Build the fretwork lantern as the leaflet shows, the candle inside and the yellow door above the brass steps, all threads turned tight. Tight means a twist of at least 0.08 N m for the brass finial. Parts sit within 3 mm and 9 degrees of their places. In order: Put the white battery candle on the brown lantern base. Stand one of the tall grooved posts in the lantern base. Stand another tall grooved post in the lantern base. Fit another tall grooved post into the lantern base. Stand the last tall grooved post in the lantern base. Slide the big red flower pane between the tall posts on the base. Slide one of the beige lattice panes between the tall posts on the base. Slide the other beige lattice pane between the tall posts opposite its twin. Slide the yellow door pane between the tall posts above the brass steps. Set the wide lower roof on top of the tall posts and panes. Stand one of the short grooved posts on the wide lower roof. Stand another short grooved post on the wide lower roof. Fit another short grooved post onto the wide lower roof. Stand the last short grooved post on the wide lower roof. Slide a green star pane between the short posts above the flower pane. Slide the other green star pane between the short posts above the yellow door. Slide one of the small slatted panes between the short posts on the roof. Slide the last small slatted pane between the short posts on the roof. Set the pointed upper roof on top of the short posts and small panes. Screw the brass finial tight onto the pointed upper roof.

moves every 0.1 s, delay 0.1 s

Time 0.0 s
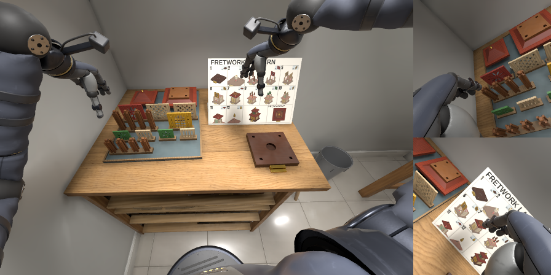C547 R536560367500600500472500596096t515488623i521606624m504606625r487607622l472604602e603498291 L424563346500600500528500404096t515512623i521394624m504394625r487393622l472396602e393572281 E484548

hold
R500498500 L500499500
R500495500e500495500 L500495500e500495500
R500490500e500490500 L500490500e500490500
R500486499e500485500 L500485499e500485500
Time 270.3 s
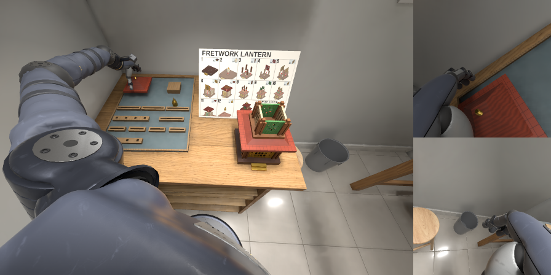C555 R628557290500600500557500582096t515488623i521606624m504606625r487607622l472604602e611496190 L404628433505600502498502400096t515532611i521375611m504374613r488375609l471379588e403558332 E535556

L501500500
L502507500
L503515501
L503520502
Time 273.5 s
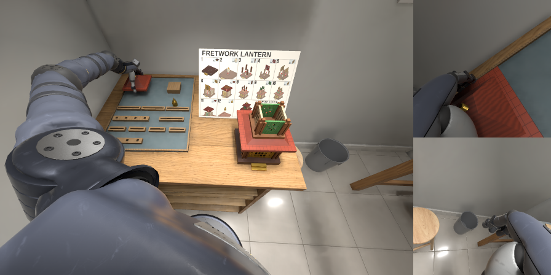C555 R628557290500600500557500582096t515488623i521606624m504606625r487607622l472604602e611496190 L405633434505600502498502400096t516522617i521382617m504383619r488383616l472391599e406561334 E535556

L500499499t498479506i499519506m500509502
L504497495500501500500
L510494488500504500500t499476506i500519506m501509502
L519489479500507500500t499475507i500520507
L526485471500510500500
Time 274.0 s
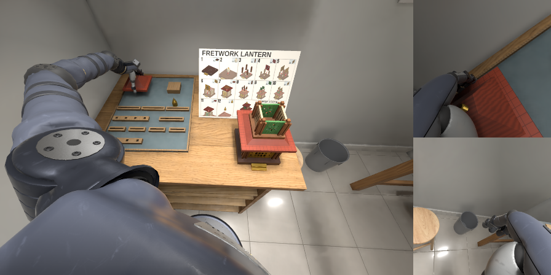C555 R628557290500600500557500582096t515488623i521606624m504606625r487607622l472604602e611496190 L407633431505600502496502400096t515522617i521383617m504383619r488383616l472391599e403559331 E535556

L532482465500513500500t498474507i499522507m500511502
L536481463500514500500
L539481463499515499500
L541481463499515499500
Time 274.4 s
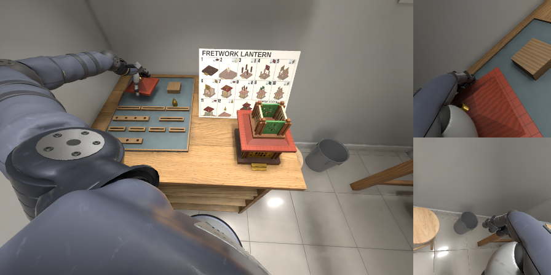C555 R628557290500600500557500582096t515488623i521606624m504606625r487607622l472604602e611496190 L419626418504600501479502402096t515522617i521383617m504384619r488383616l472391599e393551322 E535556

L542481464500516500500e488491484
L542480466500516500500e490495487
L543480468499515499500e494497491
L544480469499515499500e496498495
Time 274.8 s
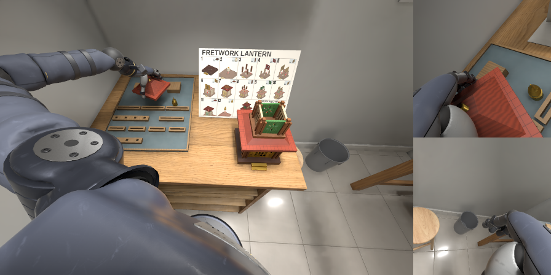C555 R628557290500600500557500582096t515488623i521606624m504606625r487607622l472604602e611496190 L437618403504600500457502410096t515522617i521383617m504384619r488383616l472391599e387546314 E535556

L545481470499516500500
L546480471499516500500
L547480473500516500500
L548479475500516499500
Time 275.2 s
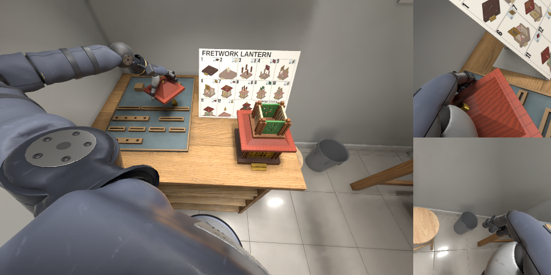C555 R628557290500600500557500582096t515488623i521606624m504606625r487607622l472604602e611496190 L456610390504600498438501422096t515522617i521383618m504384619r488383616l472391599e387546314 E535556

L548480477499516499500t498475507r501506502
L549480478499515500500
L550480480500515500500
L550480481500515500500
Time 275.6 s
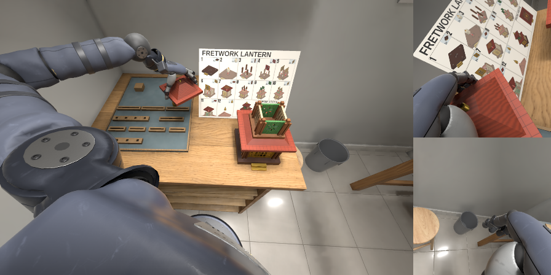C555 R628557290500600500557500582096t515488623i521606624m504606625r487607622l472604602e611496190 L477602379504600497421501439096t515522617i521383618m504384619r488384616l472391599e391548320 E535556

L551480483500516500500
L551480485500516500500
L552481487500515499500e535505530
L552481489500515499500e540500530
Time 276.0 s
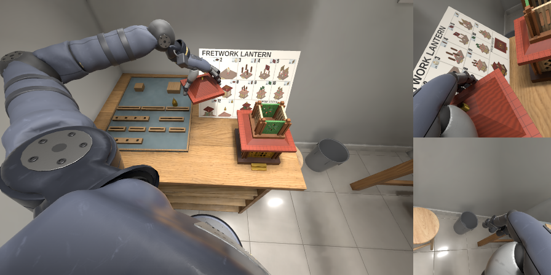C555 R628557290500600500557500582096t515488623i521606624m504606625r487607622l472604602e611496190 L498593372503600496409501459096t514522617i521383618m504384619r488384616l472391599e402552332 E535556

L553481491500515500500
L553480492500514500500t499476507
L553481494500514499500
L553481496500514499500
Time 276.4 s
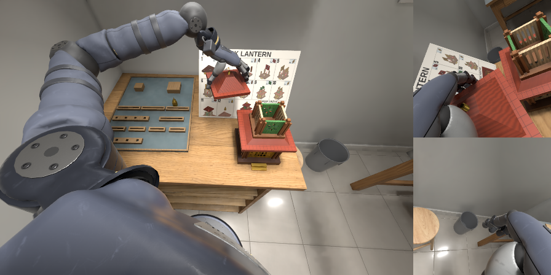C555 R628557290500600500557500582096t515488623i521606624m504606625r487607622l472604602e611496190 L521585368502600495402501480096t514523617i521383618m504384619r488384616l472391599e422552345 E535556

L549486497500513500500
L543492497500512500500
L530501499500508499500
L517510499501504499500
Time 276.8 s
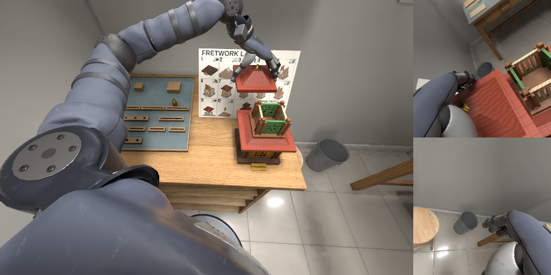C555 R628557290500600500557500582096t515488623i521606624m504606625r487607622l472604602e611496190 L542580366501600495400501500096t515523617i521384618m504384619r488384616l472391599e443551351 E535556

L506510500
L501504500500501500500
hold
hold
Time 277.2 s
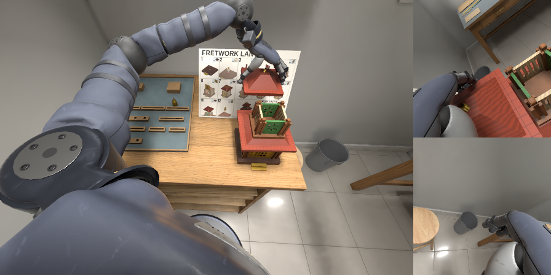C555 R628557290500600500557500582096t515488623i521606624m504606625r487607622l472604602e611496190 L547583366501600495400502504096t515523617i521384618m504384619r488384616l472391599e448553352 E535556

L502499490
L504499479499499499500
L505499472e498497500
L506499469498500499500e499497500
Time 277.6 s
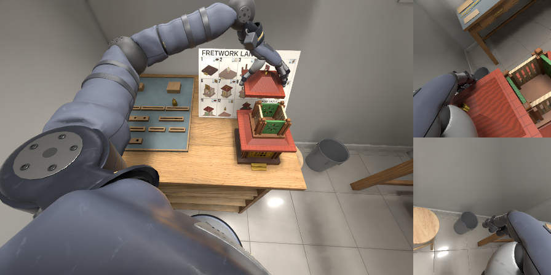C555 R628557290500600500557500582096t515488623i521606624m504606625r487607622l472604602e611496190 L548583362502600494400502504096t515523617i521384618m504384619r488384616l472391599e448553352 E535556

L507499468t499477507m501510503r500506502
L507500468498500499500
L507500468498500499500
L506500469498500499500
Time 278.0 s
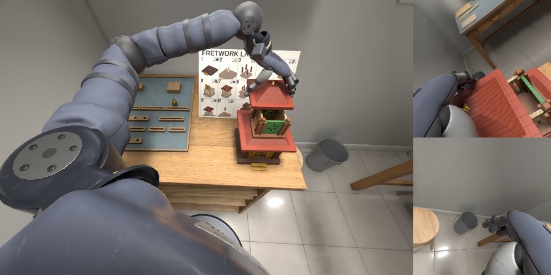C555 R628557290500600500557500582096t515488623i521606624m504606625r487607622l472604602e611496190 L551583349503600492400503503096t515523617i521384618m504384620r488384616l472391599e448553352 E535556

L505502475498500499500
L504504482
L502506490
L500508497
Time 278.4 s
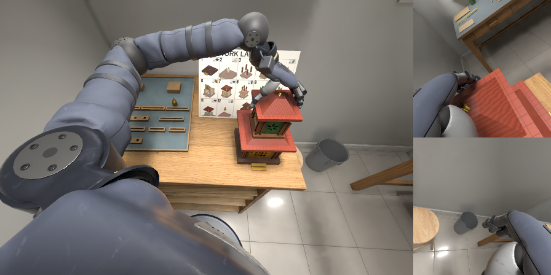C555 R628557290500600500557500582096t515488623i521606624m504606625r487607622l472604602e611496190 L553584338504599490400505503096t515523617i521384618m504384620r488384616l472391599e450554352 E535556

L500508500
L500507500
L500506500
L500506500
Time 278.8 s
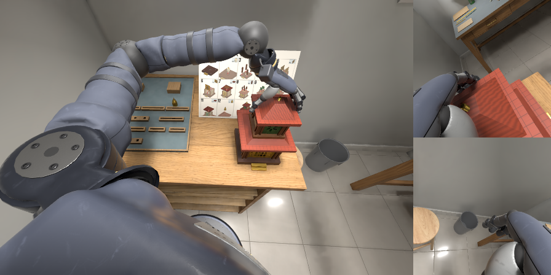C555 R628557290500600500557500582096t515488623i521606624m504606625r487607622l472604602e611496190 L553588337504599489400504503096t515523617i521384618m504384620r488384616l472391599e450555352 E535556

L500504500
Lt498477506
hold
hold
Lt499488505i500511504m500505501r500503501
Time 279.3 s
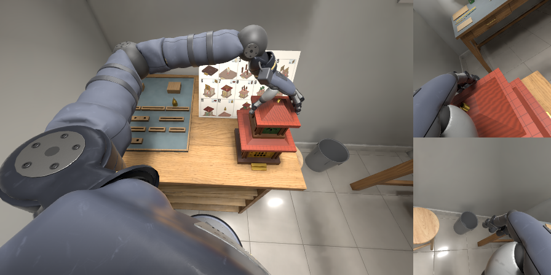C555 R628557290500600500557500582096t515488623i521606624m504606625r487607622l472604602e611496190 L554589337504599489400504503096t516522617i521384618m504384620r488384616l472391599e450556352 E535556

Lt500501500i500501500m500501500r500501500
Lt501502499i500499499m500499499r500499499l500499499
L500502499t502503498i500498498m500498498r500497498l500497498
Lt501504497i500497497m500497497r500496497l500496496
Lt499506495i500493494m500493494r500492494l500490491
Lt496505495m500493495r500494496l499491492
